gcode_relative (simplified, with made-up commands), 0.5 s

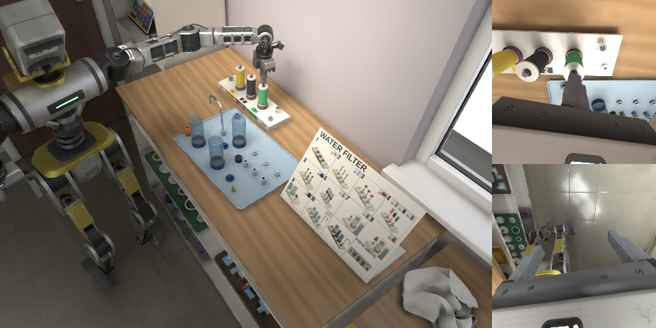R 288 -283 298, 0 0 -100, 0 -100 0, 110. L 296 724 172, 0 0 -100, 92 -39 0, 0. Base. Camera 1129 -305 1111, -45 50 -74, 74 67 0

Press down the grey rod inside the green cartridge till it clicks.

T2 G91 G1 X-0.7 Y0.0 Z-16.8
